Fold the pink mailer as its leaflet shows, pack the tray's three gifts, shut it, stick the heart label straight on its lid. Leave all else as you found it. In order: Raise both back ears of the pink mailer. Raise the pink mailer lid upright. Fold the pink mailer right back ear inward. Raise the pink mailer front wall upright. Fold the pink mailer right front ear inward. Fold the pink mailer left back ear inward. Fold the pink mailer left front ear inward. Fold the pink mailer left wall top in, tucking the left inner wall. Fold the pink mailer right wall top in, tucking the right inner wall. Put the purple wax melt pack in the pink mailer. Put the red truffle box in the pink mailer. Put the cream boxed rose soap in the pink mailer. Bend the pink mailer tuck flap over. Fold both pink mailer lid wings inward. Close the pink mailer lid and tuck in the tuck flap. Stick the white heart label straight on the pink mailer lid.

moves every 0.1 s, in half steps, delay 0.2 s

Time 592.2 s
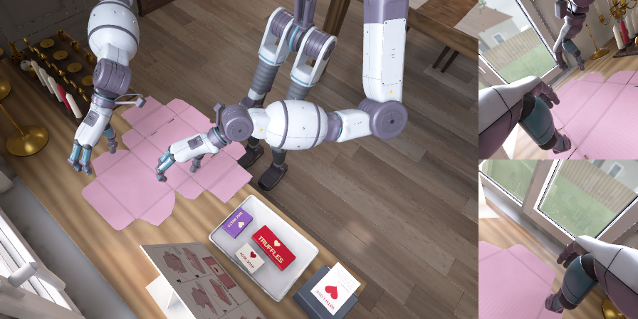C556 R407709388492599485447483417081t522507654i530609655m506609654e413641535 L467716387471595486585532542081t521493654i530391655m506391654e617680418

R531512400504510499500 L535492615498492505500
R533518400504508499500e557502389 L535490613498492505500e535532596
R534518402504508499500e561496388 L531498603
R532518402502508499500e570492389 L525514585499498503500
R526518423502506499500e559494414 L518530570
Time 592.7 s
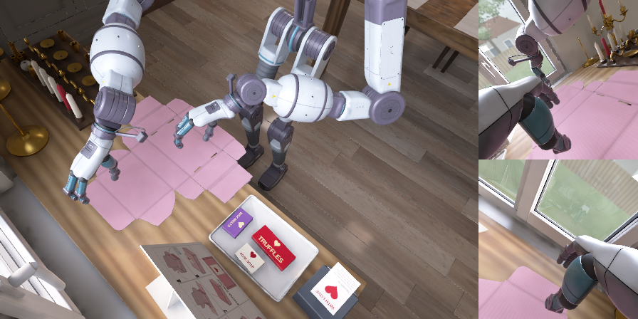C556 R413709364494600492436490424081t522507654i530609655m506609654e424642506 L476713417468593482581537546081t521493654i530391655m506391654e628690442

R515508459501504502500 L516534564
R503504490 L513528550
L507512527
hold
L500502500
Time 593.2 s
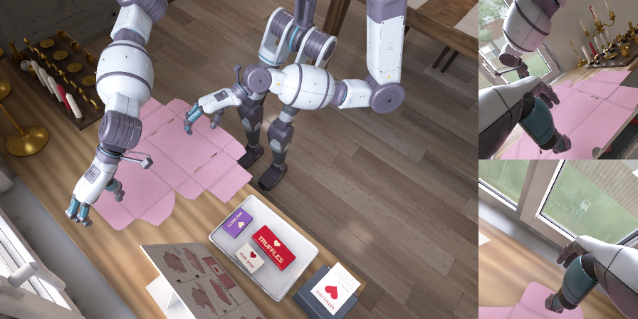C556 R418711351494600494433491426081t522507654i530609655m506609654e435640488 L480719433467592481580538546081t521493654i530391655m506391654e634693459

hold
hold
hold
Rt520510501i501512498m500505501
Rt554539493i503528494m500522501
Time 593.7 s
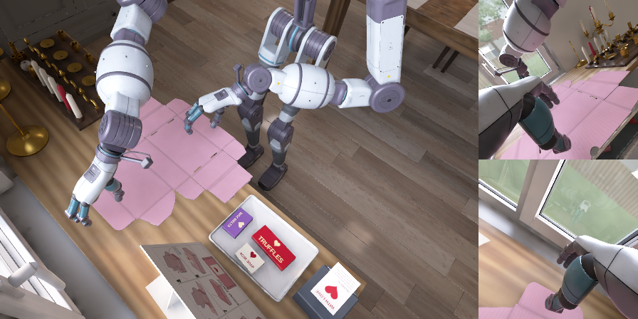C556 R417711351493600494433491426081t522507654i530609655m506609654e435640488 L480719433467593481580538546081t521493654i530391655m506391654e634693459

Rt568570472i506554477m500556490
Rt548590451i506548475m500566478
Rt504586443i505536475m500550476
Rt480558460i502517485m501522485
Rt484523485i501507493m501510491
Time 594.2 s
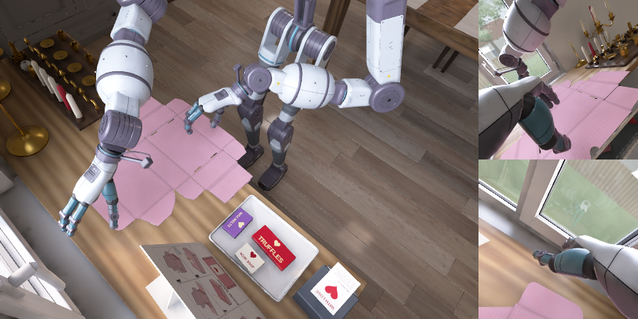C556 R417711351493600494433491426061t598585620i536663633m506671642e435640488 L480719433467593481580538546081t521493654i530391655m506391654e634693459

Rt493507496i499492506m500501499
Rt501498503i498465517m500479512
Rt503496503i497442511m500445517
Rt506493505i497444500m501434506
Rt503496502i498461490m500446494
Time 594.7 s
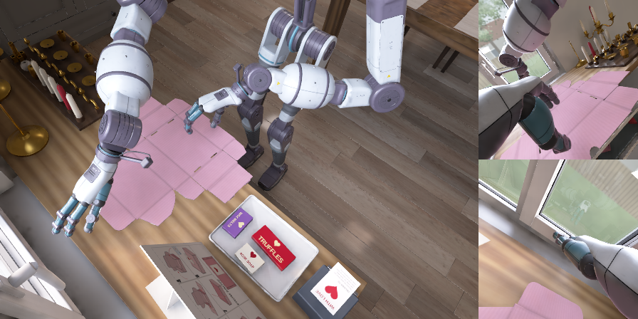C556 R417711351493600494433491426017t579624594i536651637m506672640e435640488 L480719433467593481580538546081t521493654i530391655m506391654e634693459

Rt503497501
Rt501499501m500489495
Rt501499501
L497504499
L493518498500498500500
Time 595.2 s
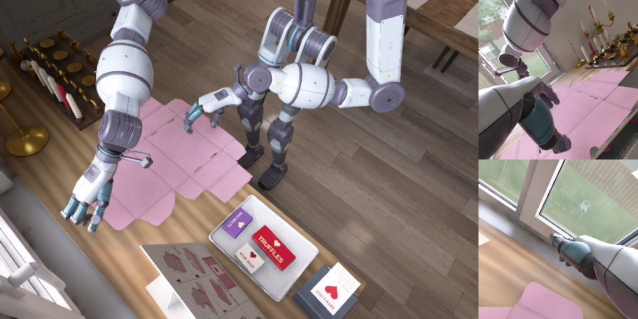C556 R417711351493600494433491426000t584618598i533601629m507606638e435640488 L480719433467593481580538546081t521493654i530391655m506391654e634693459

R499504498 L487532500500496500500
R494518489500498500500 L490532501
R492538482500496500500 L496526499
R496570489 L499522498
R505594502 L499522498
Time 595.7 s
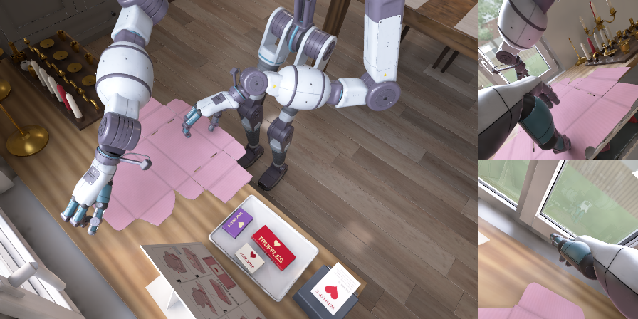C556 R417714350494600494434491426000t584618598i533600629m507605637e436640487 L478724433468593481580538547081t521493654i530391655m506391654e632694462

R517584519e518534509 L500514500t500500499
R525550529
R533518541
R540510550 L500498500
R529502535 L500490500
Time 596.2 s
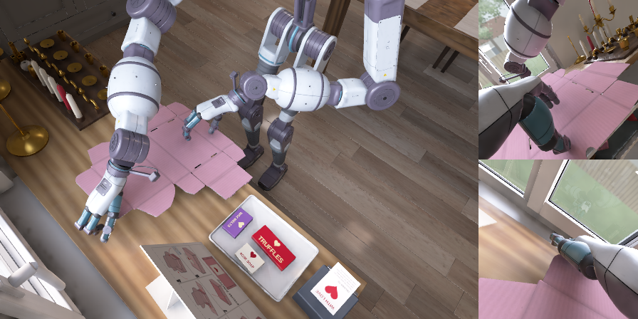C556 R420731353494600494434491425000t584618599i533600629m507605637e441647487 L478728433467593481580538547081t521493653i530391655m506391654e632695464

L501476497
L503452484e498494471
L507436466504498499500e500490451
L526450440520492497500e513478432
L545480423539488497500
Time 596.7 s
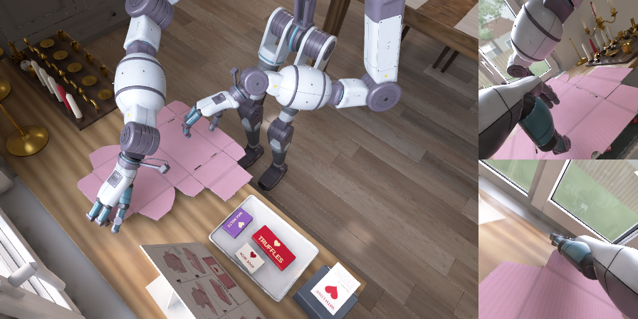C556 R425731359493600493434491425000t584618599i533600629m507605637e438651494 L479721431467593481580538547081t521493653i530391655m506391654e632694461

L559500412549486496500
L560502410551484495500
L559500408551484495500
L558500410552484497500
L560500410551484495500
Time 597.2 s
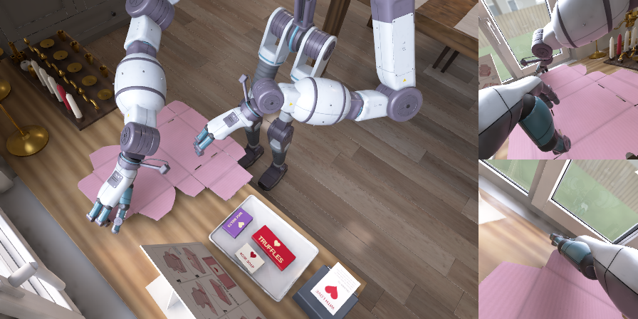C556 R425731358494600494434491425000t584618599i533600629m507605637e438650494 L491717412471595512573514566081t521493653i530391655m506391654e639685442

L559506412547486496500
L547526422531490498500
L534550440
L517546469
L505530490
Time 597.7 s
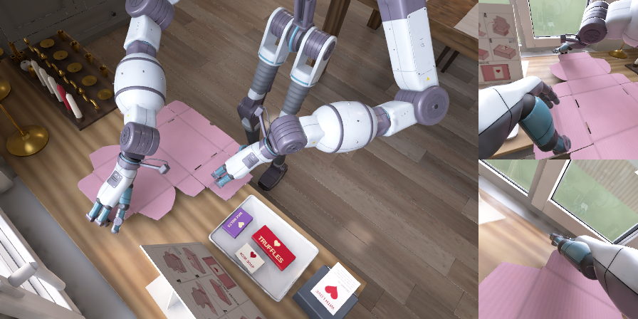C556 R425731358494600494434491425000t584618599i533600629m507605637e438650494 L505719391470586542565486575081t521493653i530391655m506391654e647673427

L501520502
L501520502
hold
hold
Ri500500501 Lm498498502
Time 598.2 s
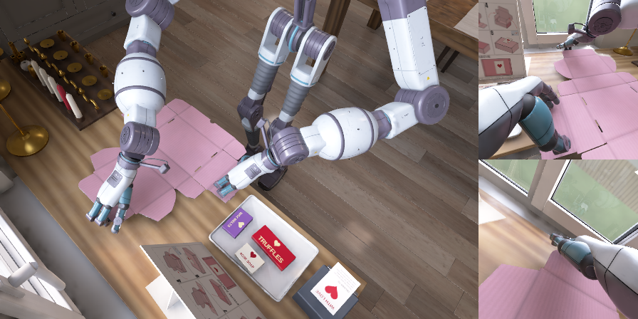C556 R425731359494600494434491425000t584618599i533600629m507605637e438650494 L506725388469586541565488575080t521493653i530391655m507393653e648673427

R499500498
Lm497497502
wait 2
R499498496i500500499 Lm497496502
hold
Lm496496502
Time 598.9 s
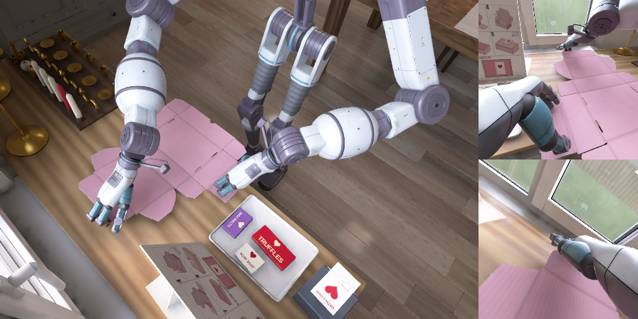C556 R425731359494600494434491425000t584618599i533601630m507605637e439650494 L506725388469586540565489575080t521493653i530391655m507393654e648673428

hold
Lm497495502
R503486501497500503500 L501514502m497495501
R507460508490500508500
R511440513485498512500i501500500e466500543 Lm497494501
R514434516484498514500e466498543
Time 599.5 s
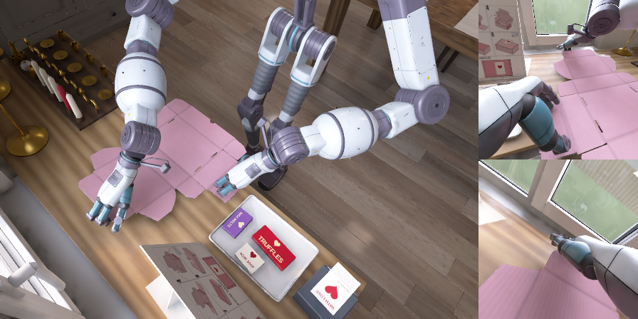C556 R425729359492599492434489425000t584618599i533601630m507605637e438650494 L506725388469586540565489575080t521493653i530391655m506393654e648673428

R520426521482500517500i500499500e469500545
R529410530481500517500i500499500e467502552 Lm497494502
R540402543479500518500e468504560 Lm497493502
R549406555479500518500i500499500e473506562
R556416563479500520500e480510560
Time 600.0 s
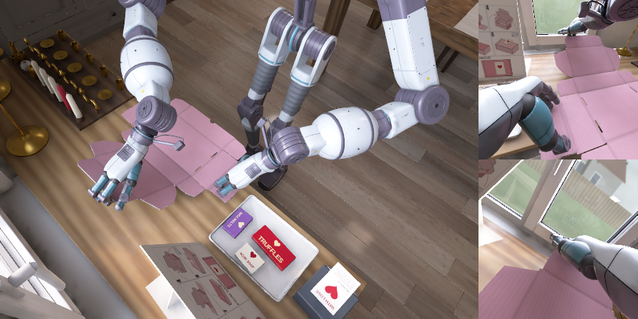C556 R430709364479595476438468428000t584618599i533601630m507605637e430651506 L506725388469586540565489575080t521493653i530391655m506393654e648673428

R558420565479500520500e485512554
R562430570479500520500e488516553 Lm498492501
R569446578479500520500e495522554
R575460584479500520500i499499500e504526554
R576464586479500520500e509528550
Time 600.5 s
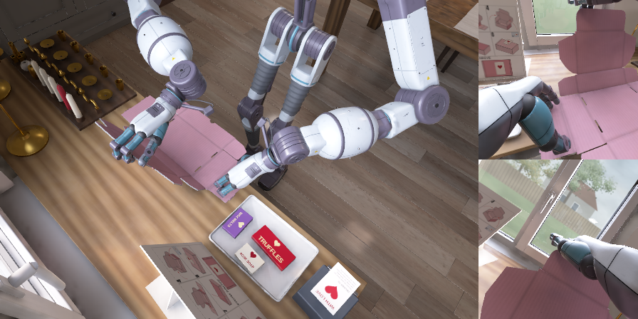C556 R445687381464583458445444437000t584618599i534601630m507605637e425654522 L506725388469586540565489575080t521493653i530391655m506393654e648673428

R577472590487498513500e506524549 Lm497491502
R579490595501492502500i500499499e500518551
R583500600511488494500e497510552
R582506603516488490500i500500499e499510551 Lm497491501
R577512596516488490500e501510546
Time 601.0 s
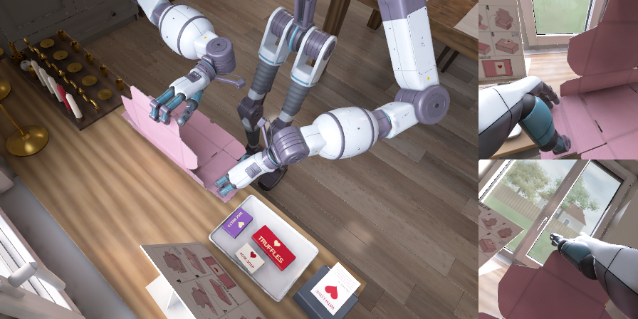C556 R465679404458575448453433442000t584618599i533600630m507605637e425659536 L506725388469586540565489575081t521493653i530391655m506392654e648673428

R568526582516488490500e504512543
R561536574516488492500e505512540
R556538572516490492500e507512538
R553544568516490490500i501500501e507510538
R549554562514490491500e507510540 Lm498490502
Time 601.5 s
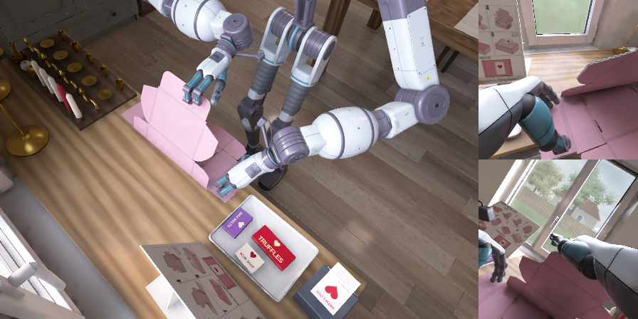C556 R482683426469582453455443431000t584618599i533601629m507605637e426662548 L506725388469586540565489575081t521493653i530391655m506392654e648673428

R547560558514488493500e509510539
R545562557516490492500i500499500e509510537
R522534528509494495500
R481484477496504501500 Lm498490501
R450444435487510506500e488490460
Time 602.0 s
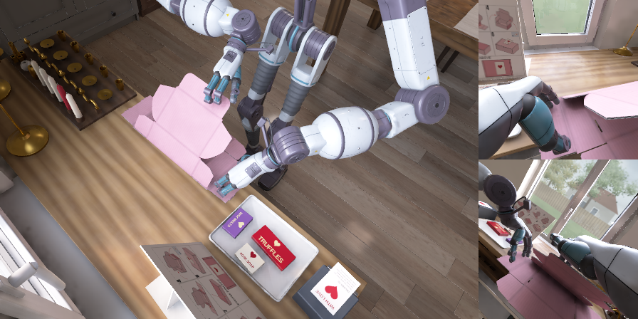C556 R497698444480590462459457420000t584618599i534601630m507605637e428665558 L507725388469586540565489575081t521493653i530391655m506392655e648673428

R440430419486512507500e486486448
R434440413484514510500e490486446
R424454401481516513500e494486445
R417466393481516513500i499499500e496486444
R411470389481516513500e498488444 L500514500
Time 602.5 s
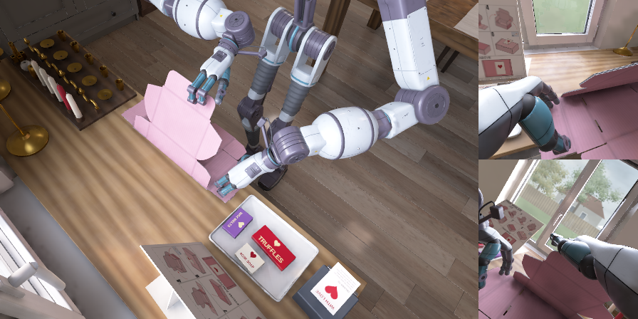C556 R483684427470584454455446429000t584618599i533600630m507605637e426663550 L506725388469586540565488575081t521493653i530391655m506392654e648673428

R411480389486514509500i499500500e498486444 Lm497490502
R415502394495510504500i500501500e496484446
R416514398502506499500e495482449
R417520400505506496500e497482448
R418528403508504491500e499480448
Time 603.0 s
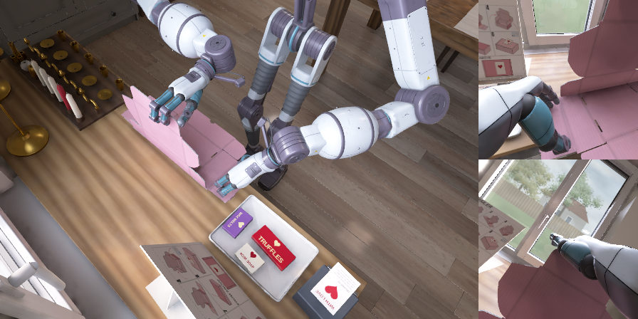C556 R461680399459577451451436441000t584618599i533600630m507605637e425659535 L507725388469586540565489575081t521493653i530391655m506392654e648673428

R421540406514502487500e500476449
R438540430514500487500e499480460
R469522464
hold
Lm496489501
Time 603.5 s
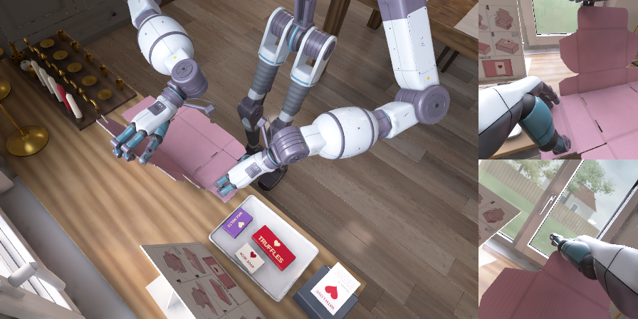C556 R443687378464584460444446436000t584618599i533601630m507605637e425653522 L506725388469586540565489575081t521493653i530391655m506392655e648673428

R500502500500500500500 Lm496489501
hold
R492492488 Lt500495501i500503500m499501501
R478472474 Lt500493501i500506500m500504500
R458456483501498496500 L500496500i500504500m500505500
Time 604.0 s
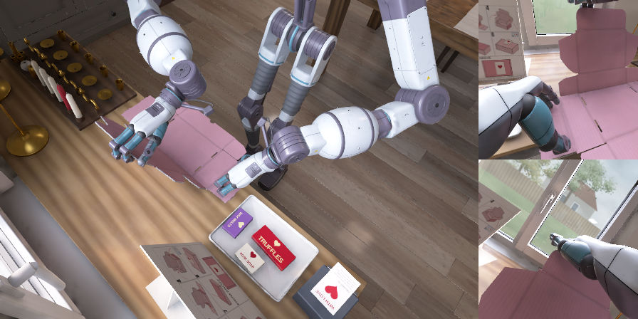C556 R443688379465585460445447436000t584618599i533601630m507605637e425653521 L506725388469586540565489575081t521492653i530391655m505392654e648673428

R441456518502496489500e458460538 L501464502t500496500i500504500m500505500
R427456553501494485500e444454572 L490446508499510496500t500497500i500504500m500505500
R422456567501494485500e445450587 L472454522487530498500i500504500m500505500
R422462569502494482500e452452588 L459480533480546496500i500502500m500501500
R420462563502494482500e456450587 L454490533478550497500t501489499i500507500m500504500
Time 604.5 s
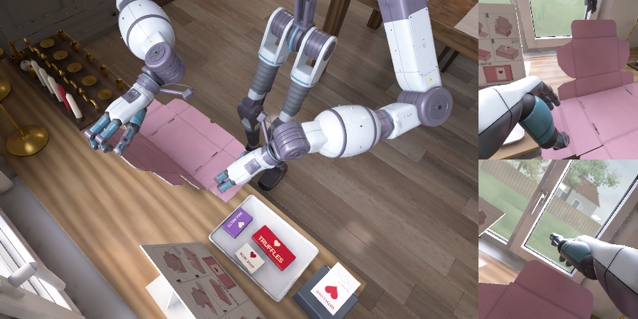C556 R429677382472587460443451434000t584618599i533601630m507605637e417646527 L505718389472587541569488572066t521485654i530398655m506398654e648671425

R422462563502494482500e460446586 L453492531478550497500t500499500i500501500m500501500
R424464562502496482500e465444584 L454492533476550498500t500494499i500505499m500504499
R432478568502496482500 L454486533477550500500t499505500i500498500m500499500
R444516576503496478500 L457488536477548500500m500499500
R453548584502494476500 L461498535480548498500
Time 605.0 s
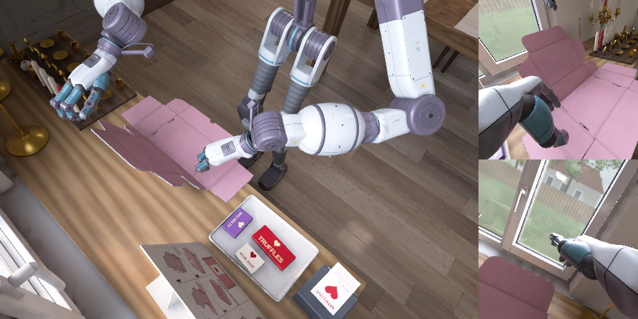C556 R410667398487591460439461431000t584618599i533601630m507605637e406632549 L494715397490595529593498537056t522479653i530404654m506402654e637669413

R455554585502494476500e495474595 L465502527484548501500t500502500
R455550585502496476500e496466588 L467506522489546504500
R457554585502496476500e501468582 L470512523491546503500
R457554585502496476500e503468575 L470512523491546503500
R457552585502496476500e503464569 L471512525489546504500
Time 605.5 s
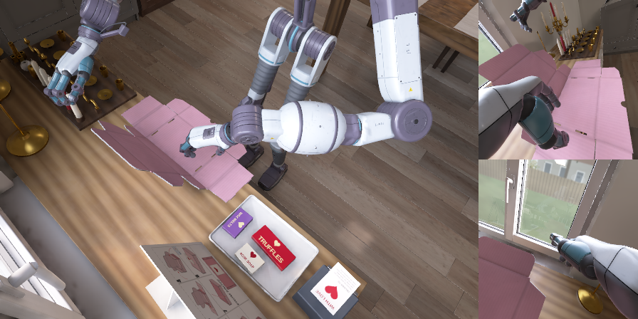C556 R399678420507592462436475427000t584618599i533601630m507605637e404625573 L485715404499599516600502495062t521483653i530401655m506401654e625667405

R465540565502498480500 L471512525489546504500
R480520534501498489500 L472512524488546502500
L470510523488546502500
L472512522491546503500
L477516519492536503500
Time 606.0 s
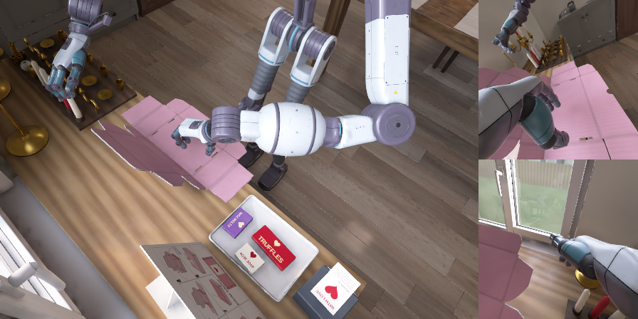C556 R392687436522590463435485425000t584618599i533601630m507605637e405618588 L477718410501600505589501454062t521483653i530401655m506401654e612667400

L486528513
L492536507
R502500499 L496538506
L497534503500500500500
L499526503
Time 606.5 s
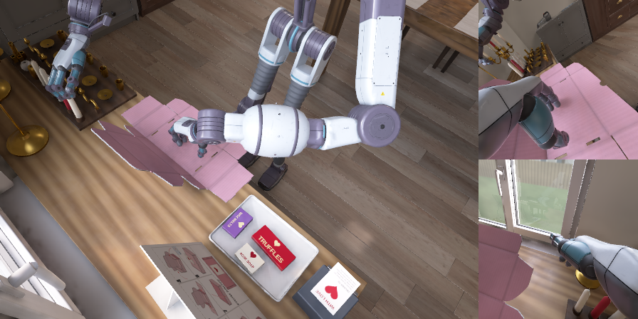C556 R392687436522591464435486425000t584618599i533601630m507605637e405618587 L473724413500600500578500437062t521483653i530401655m506401654e602668400

L500522500
L500520500
L500524500i500499500
hold
hold
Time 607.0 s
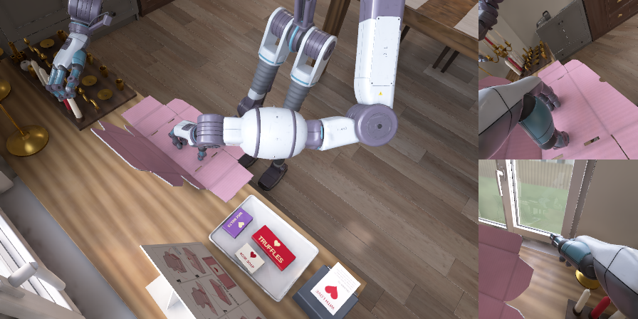C556 R393687436522591464435486425000t584618599i533601630m507605637e405618587 L472728414500600500578500437063t521484653i530402655m506401654e601669402

Lt500498500i500498500
Li500497500
Lt500497501
hold
Li500497501m500500501
hold
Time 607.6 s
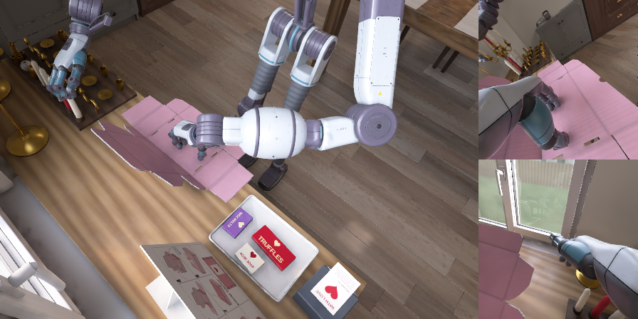C556 R393687436522591464435486425000t584618599i533601630m507605637e405618587 L472728414500600500578500437063t521484653i530402654m506401654e601669402

Lt500497500
R497500497 Li499496501m499500501
Li499496500
L502524499
R497500497t509489507i500503508m500501502 Lt500497500i500495500
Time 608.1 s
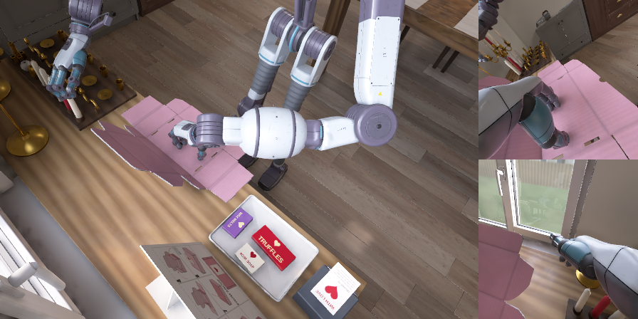C556 R393687436522591464435486425000t584618599i533601630m507605637e405618587 L472728414500600500578500437062t521484654i530402655m506401655e601669402

Rt514455529i499512519m500504505
Rt494417549i498522523m499515513
Rt448393548i498527513m499518513
Rt431410528i498511505m499518510
Rt445450508i499500501 Lt500496499
Rt476474496i499500500m500505502
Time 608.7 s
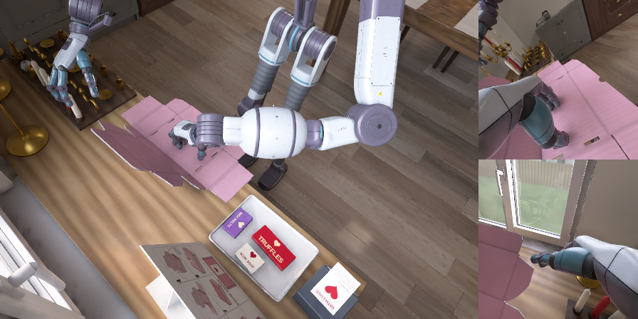C556 R392687436522591464435486425058t582543646i531625654m506619650e405618587 L472728414500600500577500437063t521484653i529400655m506401654e601669402

Rt487489497m500502501 Li501497500
hold
Lt500495500
Li500498500
Lt500495501
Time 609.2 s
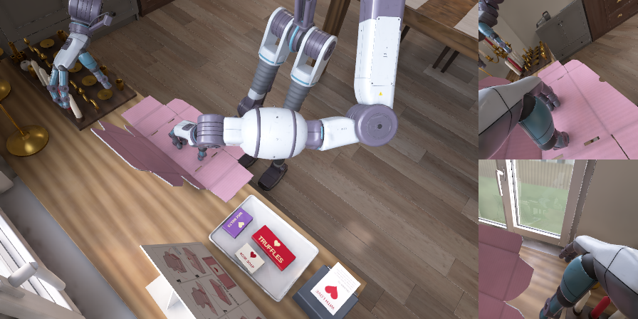C556 R392687436522591464435486425119t523487652i530629653m506630654e405618587 L472728414499600500577500437064t521484653i530400655m506400654e601669402

Li500499501
hold
Lt500495500
Li500499500
Rt500505501i500497501m500499500 Lt499494500i500500499
R515530507501500497500t500509501i500491501m500496500
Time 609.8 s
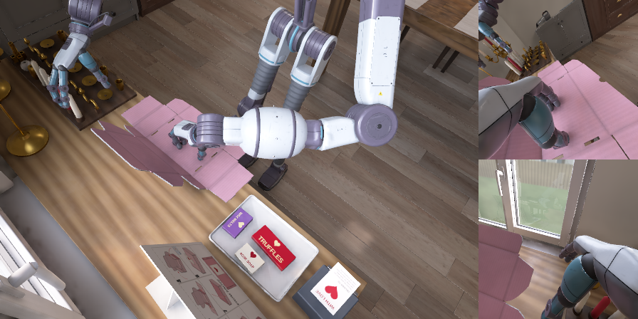C556 R392687436522591464435486425119t522486652i530629653m506630654e405618587 L472728414500600500577500437064t522484653i530400655m506401655e601669402

R539570522502500493500t500511501i500488501m500492500 Li500501500
R555600532501498491500t500511500i500488500m500490500
R559604535501498489500t500511500i500489500m500489500 Li500501500
R558602533501500489500t500506500i500494500m500489500 Li500501500
R558604533501500491500t499506500i500494500m500489500e524542515
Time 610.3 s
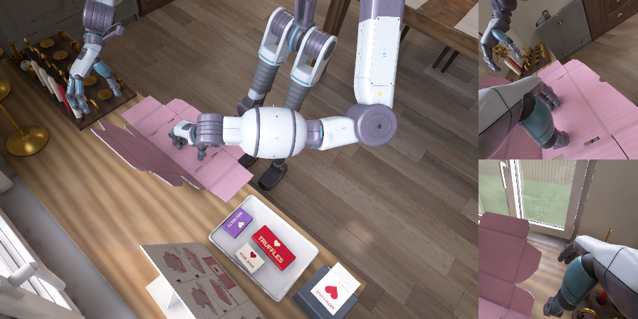C556 R401701441526590464435489425098t522500653i530615654m506621654e407622590 L472728414500600499578500437063t521484654i530400655m506401654e601669402

R548596517502500493500t500508500i500496500m500499500 Lt500494499m500500501
R534586495506500494500t500502500i500499500m500499500 Li500502500
R535566473506500494500t500501500i500500501m500498500 Lt500493499
R542538462
R542510475t500499500i500499500
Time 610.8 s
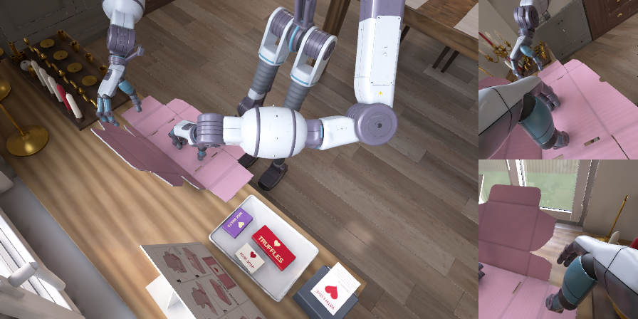C556 R414724445533588467435496424082t522509653i529609654m506613654e413634590 L472728414500600499578500437063t521484653i530400654m506401654e601669402

R533492497 Lt499494500i499502500
R522484514m500499500
R523486517 Lt499495500
R532480514501500502500
R544474510503500508500e504498518
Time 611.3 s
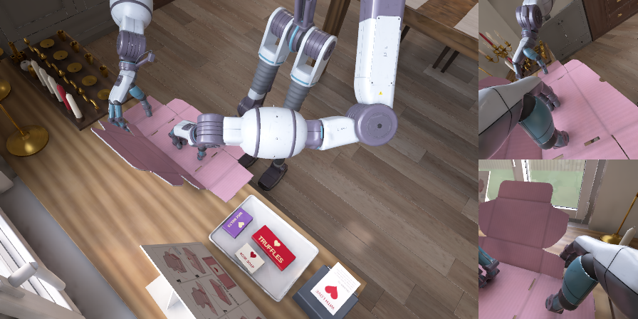C556 R423725443533588467435496424081t521507653i529609654m506609654e415640588 L472728414500600500578500437062t521483653i530401654m506401654e601669402

R554474503505496513500i501499500
R558478491504492518500 Lt499495500
R557488476503492522500
R552498465504492524500
R542506456503492527500
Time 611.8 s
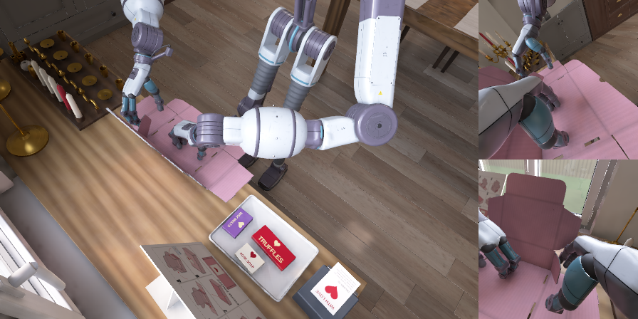C556 R435719444524592470437491423081t521507653i529609654m506609654e417641591 L472728414500600500578500437062t521483653i530401654m506401654e601669402

R534516450503492528500 Lm500499500
R524522452503494527500
R510524456504494524500e510532450 Li500501501
R502508480503494514500e500508475
R498484511e491484511 Lt499496501m500499501
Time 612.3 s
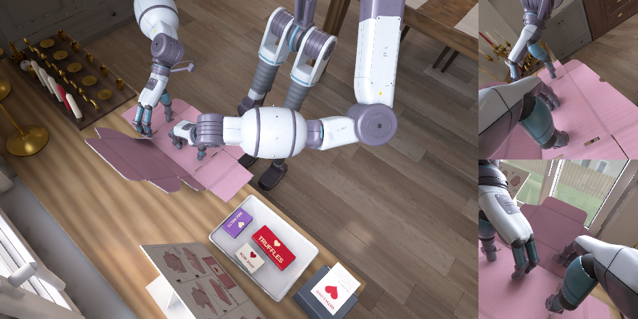C556 R443721435506596473444481419080t521507653i530608654m506609654e421653580 L472728414500600500578500437062t521483653i530401654m506401654e601669402

R495470535499498496500e487470536
R497466541i500501501e485466541 Li500502500m500501500
R500462544498500501500 Lt499497500
R504454549497502510500
R506452555497504516500i500500499 Lt499497500
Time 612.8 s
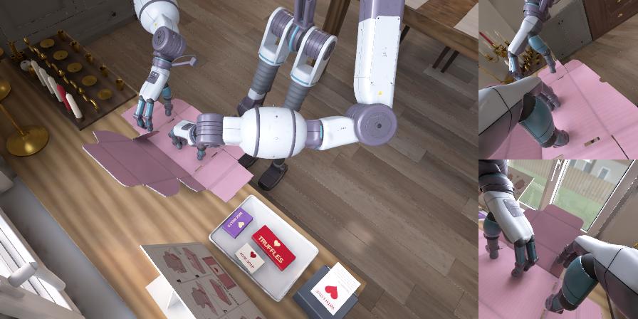C556 R443716439502596473448478418081t521507653i530609655m506609654e419650582 L472728414500600500578500437061t521482654i530401655m506401655e601669402

R509454558496504518500 Lt499497499i500501499
R533484560492500520500 Lm500499500
R567524559484496520500e539522558 Lt499498499
R591554562479492520500e556540559
R597560562477492519500e564544558
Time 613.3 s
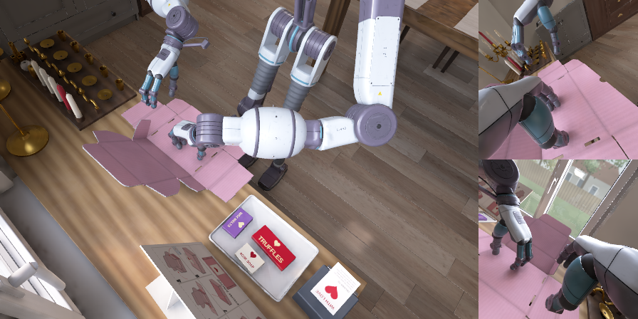C556 R448706454487594468451466420081t521507653i530609654m506609654e421645596 L472728414500600500578500437062t521483653i530401654m506401654e601669402

R599562561477492519500e569546554
R599562561477492519500e569544548
R592562540478494516500 Li499501501
R582560512477496514500
R575560491477498512500 Lm500499501
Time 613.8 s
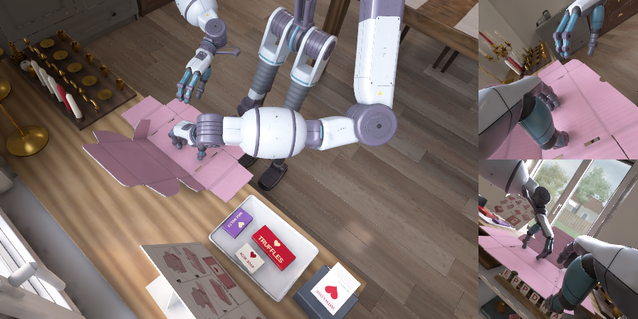C556 R472720469475582448464442427081t521507653i530609654m506609654e436655610 L472728414500600500578500437062t521483653i530401654m506401654e601669402

R572560488479500512500 Lt499498501
R572558488478500510500e562564470
R570556489478500510500 Li500501500
R559558480478498510500
R544562468482498508500
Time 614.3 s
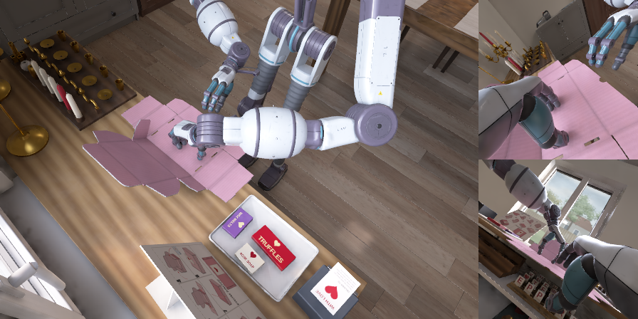C556 R492733467467566432472425441081t521507653i530609654m506609654e454672608 L472728414500600500578500437061t521483653i530401655m506401655e601669402

R530566458484500508500
R527566457486500507500
R521548468489500506500 Lt500499500
hold
hold
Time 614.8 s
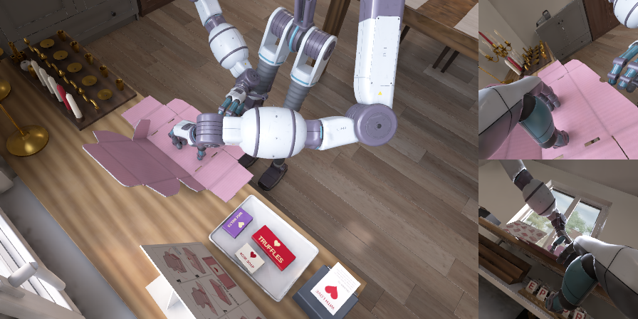C556 R502749459463551422479414454081t521507653i530609654m506609654e468686595 L472728414500600500578500437061t521483654i530401655m506401654e601669402

hold
R497502499
hold
R499504498 Li500499500
R497506499 Lt499500500i500499500
hold
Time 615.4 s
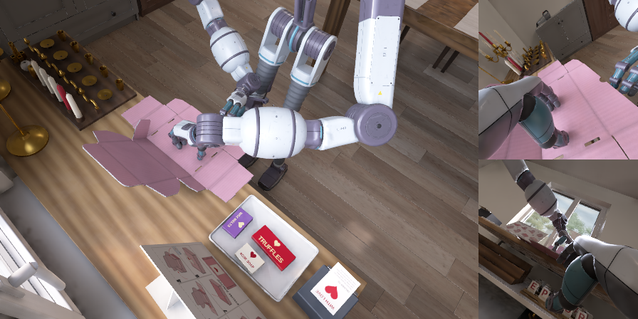C556 R502750458462550422479413455081t521507653i530609654m506609654e470688592 L472728414500600500578500437062t521483653i530401655m506401654e601669402

Lm500498501
hold
R499502498
R499500496 Lt499500499
R492496488
R484492478
R480492473 Lt499500500
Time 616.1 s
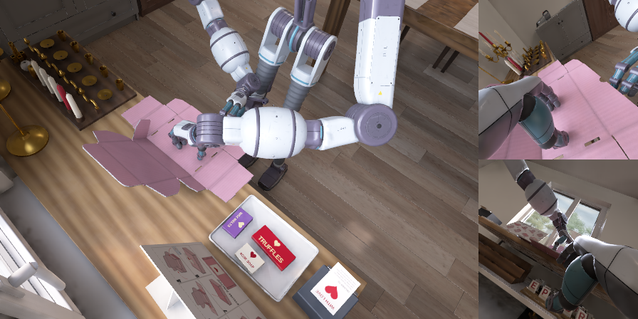C556 R502750457462550422479413455081t521507653i530609654m506609654e470688592 L472728414500600500578500437062t521483653i530401655m506401654e601669402

R483490476
R485480480503500497500e484494495 Lt500500501
R488470485505500496500m499506501 Lt502500501
R492466490507500496500m499508501
R492466490509500495500m499509501 Lt504500501i501500500
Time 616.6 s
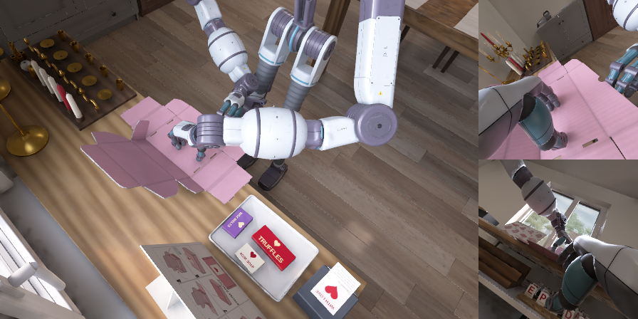C556 R500746454462550422479413455078t521507653i530609654m506603654e468688590 L472728413499600499578501437062t518483652i529401654m506400655e601669402

R489466487511498494500m499510501 Lt505500501
R487466486511498494500m499511501
R484466484511500494500m499511501 Lt506500501
R483466481513500494500
R476464472518500492500 Lt507500501
